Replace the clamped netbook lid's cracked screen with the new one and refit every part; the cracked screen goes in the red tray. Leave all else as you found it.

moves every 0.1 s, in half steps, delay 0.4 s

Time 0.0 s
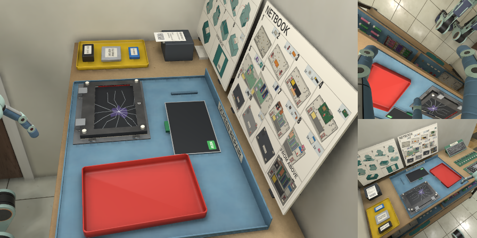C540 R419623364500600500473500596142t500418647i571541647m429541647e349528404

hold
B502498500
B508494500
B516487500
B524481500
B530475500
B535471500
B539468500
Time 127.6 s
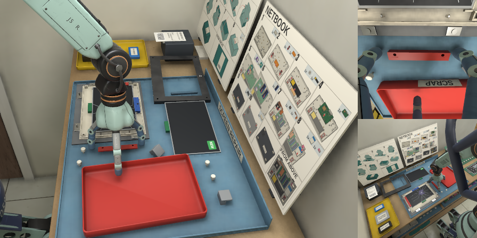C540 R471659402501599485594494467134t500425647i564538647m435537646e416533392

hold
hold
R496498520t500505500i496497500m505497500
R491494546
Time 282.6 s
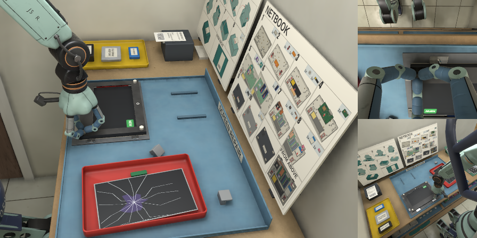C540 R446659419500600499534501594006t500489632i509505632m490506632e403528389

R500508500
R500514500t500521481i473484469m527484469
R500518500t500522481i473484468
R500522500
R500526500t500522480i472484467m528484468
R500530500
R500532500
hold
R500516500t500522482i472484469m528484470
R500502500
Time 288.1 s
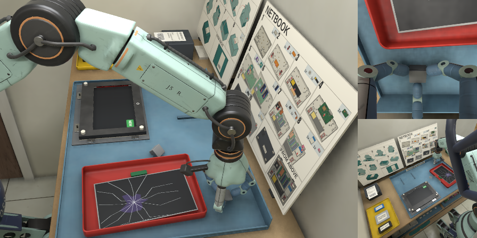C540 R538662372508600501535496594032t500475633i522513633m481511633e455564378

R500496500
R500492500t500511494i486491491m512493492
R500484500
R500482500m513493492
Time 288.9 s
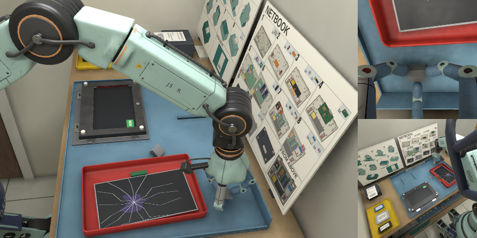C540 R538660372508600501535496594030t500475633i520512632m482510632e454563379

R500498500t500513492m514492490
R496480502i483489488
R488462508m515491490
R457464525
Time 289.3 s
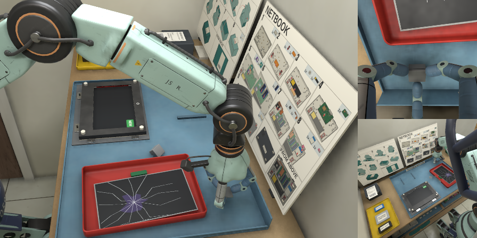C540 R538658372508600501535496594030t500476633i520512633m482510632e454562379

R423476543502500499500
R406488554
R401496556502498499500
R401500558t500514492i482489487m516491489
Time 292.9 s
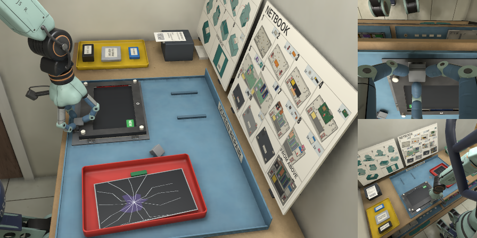C540 R440659428511599503533494594030t500476633i520513632m481509632e399527388

Rt500511494i486491491m512492493
R500504500t500504498i495497497m504497498
R500506500t500499500i501500500m499500500
Rt500496500i503501500m497501500
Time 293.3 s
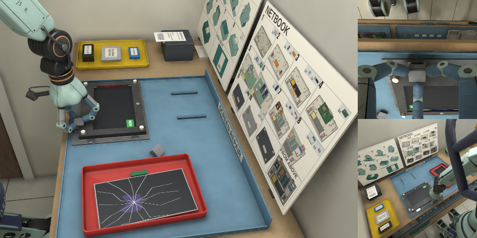C540 R440659428511599503533494594030t500476633i520512632m483511632e399527388

Rt500494500i505502500m495503500
R500492500t500493500i507503500m492504500
R502484504t500497500i504502500
R507484523504500509500
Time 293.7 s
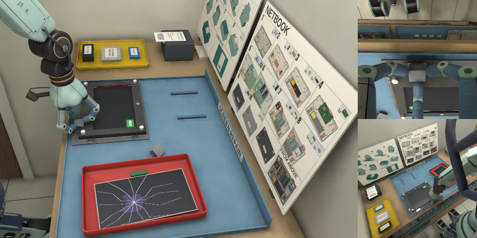C540 R440660428511599503533494594031t500475633i520513633m483511632e400527389

R513490540507500519500t500501500
R511502532505500515500m499500500
R503510512
R500514500
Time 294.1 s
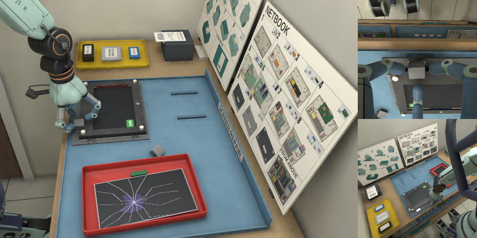C540 R440658429510599503533494594044t500469633i526515633m475515632e399527388

R500514500
R500514500
R500516500
R501520502502500499500
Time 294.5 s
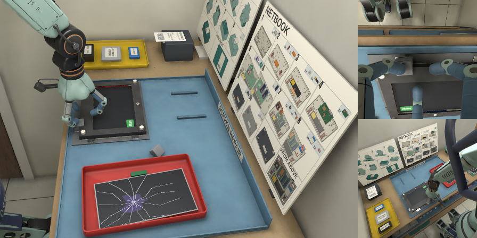C540 R442658434502600506534494594045t500470633i526515633m474515632e403528391

R501524502t500498505
R500524504t500497506
R500518504t500496508
R501508506t500495509
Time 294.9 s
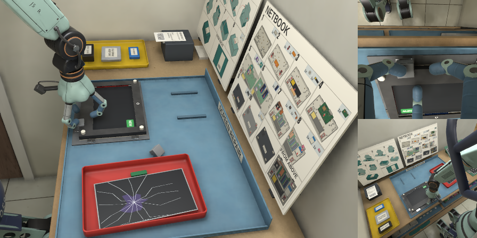C540 R442660434502600506534494594043t500472629i526515633m474515632e404528392

R500498504t500495509
R500490504t500495509
R501484502t500495507
R499488498t500496504
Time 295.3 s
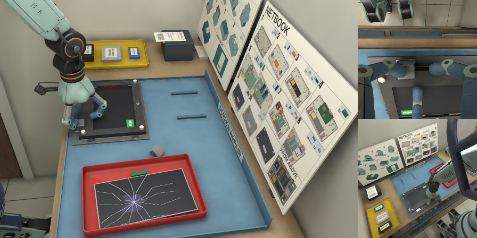C540 R442660434502600505534495594043t500472628i526515633m474515632e405529393

R499494498t500499499
Rt500503495
hold
R502498499t500501497i501500500m499500500
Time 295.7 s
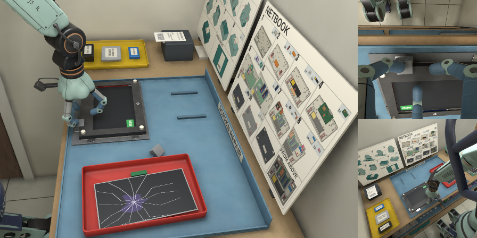C540 R442657434502600506534494594046t500467638i526515633m474515632e403528391

R507484497500504500500
R523472491500512500500t500500499
R559478474498528501500
R593492458496544502500
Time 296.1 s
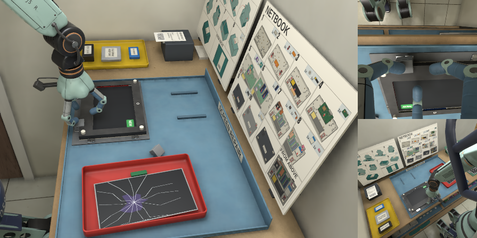C540 R442657434502600507534493594045t500469634i526515633m474515632e402528390

R612500451495554503500
R617502448495556503500
R617502448496556502500
R615502447496556502500
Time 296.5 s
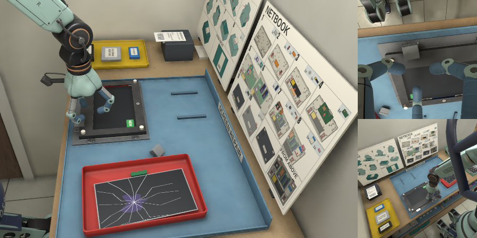C540 R448652432503600506543493590046t500469633i527515633m473515633e401527389

R613504448496554502500
R600508454496548502500
R564524472498530501500
R527536487497514499500
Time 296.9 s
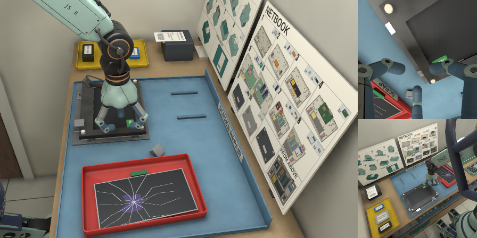C540 R475652419501600502579498561046t500469632i527515633m473515633e413532393

R505526497
hold
hold
hold
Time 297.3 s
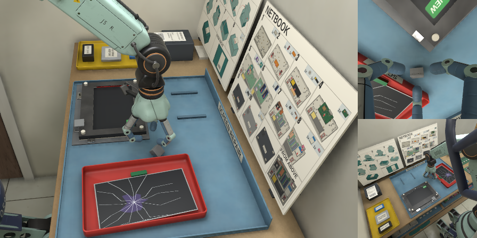C540 R493656411499600501593501536046t500469632i527515633m473515633e427539393

R499504503
R497508504502502499500
R497510504
R496510502
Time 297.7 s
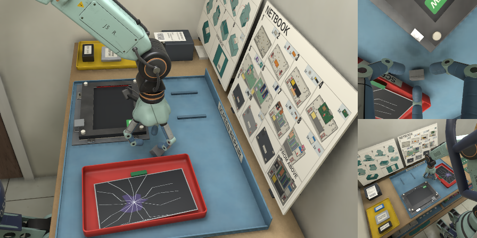C540 R493658411500600500594500535046t500469632i527515633m473515633e429540394

R496506502
R498504501
hold
R500500500
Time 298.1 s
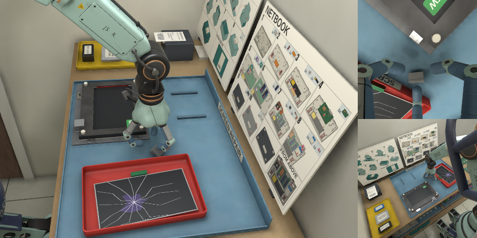C540 R493659412500600500594500534046t500469632i527515633m473515633e429540394

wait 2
R496500502
R494500505
R494500505
R493500503
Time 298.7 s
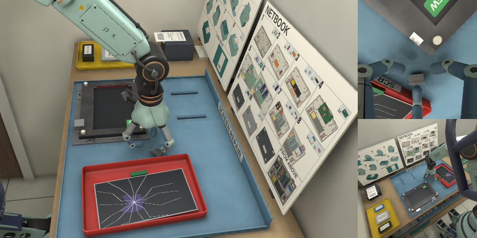C540 R492660412500600500594500534046t500469632i527515633m473515633e429541394

R493500503
R494500505
R495502504
R495502503
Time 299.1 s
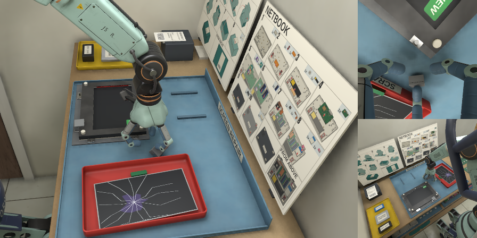C540 R491660412500600500594500534046t500469632i527515633m473515632e429540394

R495502503
R495500503
R496500502
hold
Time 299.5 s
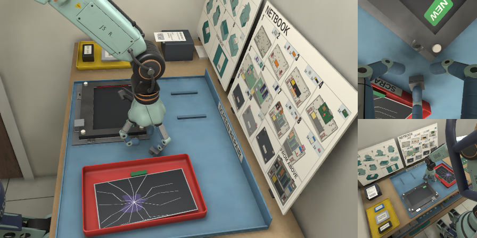C540 R490660413500600500594499534046t500469632i527515633m473515632e428540395

hold
R512496492496494497500t500499501i499500500m501500500
R523492483495486494500t500502499i495498498m505498498
R526496476493480490500t500499501i499500500m501500500
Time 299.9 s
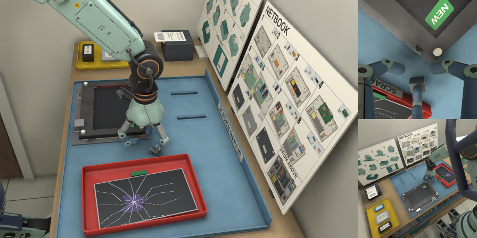C540 R489661414500600500594500534046t500469632i527515633m473515632e428540395

R526500476493480490500t500504498i494497497m506497497
R518502487495488494500t500500501i502501501m498501501
Rt500501500i502501501
R502500499500498500500t500499501
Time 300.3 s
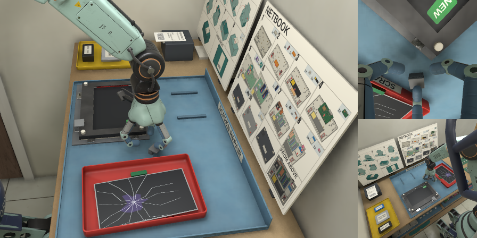C540 R491660412503600498592498539045t500469633i526515632m474515632e428540395

hold
R500500500
Rt500506500i496497500m504497500
R500508500500502500500
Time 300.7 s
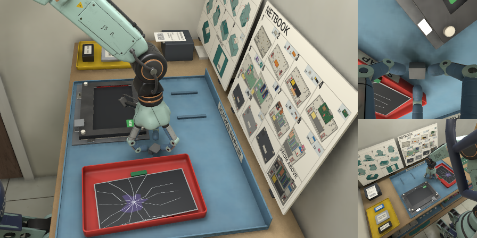C540 R495660409507600495588496548040t500471632i524514632m477514631e428540394

R501516497t500506500i496497500
R501514497t500504500i495498500m504498500
Rt500498500i499500500m504498500
Rm504498500
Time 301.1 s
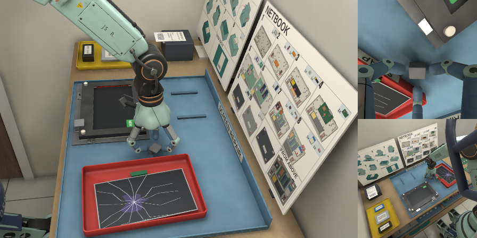C540 R495660409507600496587496548042t500471633i525515633m475515632e428540394

Rm504498500
Rm504498500
Rt500503498i496497498m503498498
Rt500509496i489493494m509495494
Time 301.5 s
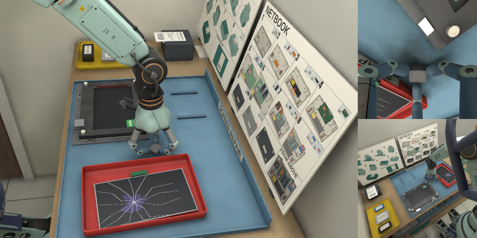C540 R495662408507600496588496548032t500476633i521513633m480512632e429541394

Rt500511495i487492492m511493492
R500496500m510494493
R500490500t500511494m510493493
R500484500m508496495
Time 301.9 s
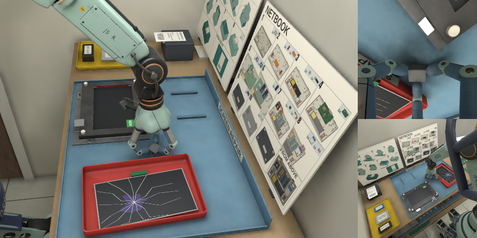C540 R495662408507600496588496547031t500474633i521513633m483510632e430541394

R500482500i490489492m504498499
Rm502499500
R500496500i491487492
hold
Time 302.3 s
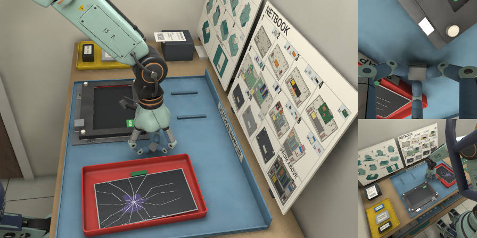C540 R495661408507600496588496548025t500476633i519514632m488507629e429540394

hold
R499480503t500510494i491485491m504499499
R493462508500498500500
R466462532500488500500t500511493i490484490m504499498
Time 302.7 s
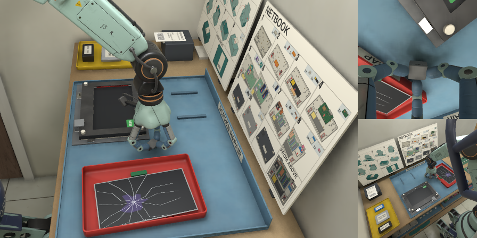C540 R495659408507600496588496548025t500476633i518515632m488506629e428540394

R441472557501476502500
R428486572500472504500t500512492i489484489
R423496575500470504500t500513492i488483488m504499498
R420500578502468504500t500514490i487482486m506498497
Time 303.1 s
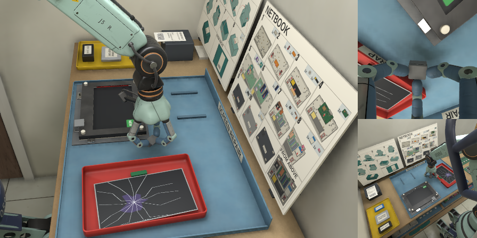C540 R495656409507600496588496548024t500476633i519514632m489506629e425538393

R420500578503468505500m505499497
R420500578501470506500
R420502578500470504500m504499498
R420502578500468504500
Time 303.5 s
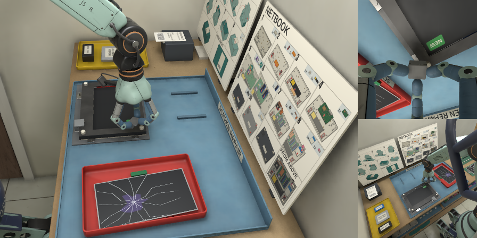C540 R480651423506600497577497564024t500476633i519514632m489506629e416534395

R420500578501468506500
R422500577501468506500
R420502578500468504500i487481486m503500499
R423504575500470504500
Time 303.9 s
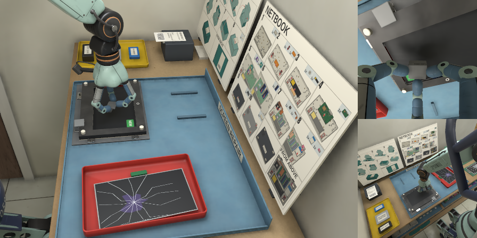C540 R463651440504600498560499580024t500476632i520514632m490506629e411532398

R430510567500474504500
R454524544502484504500i487480485
R483534519502492504500m501500500
R498524505501498502500
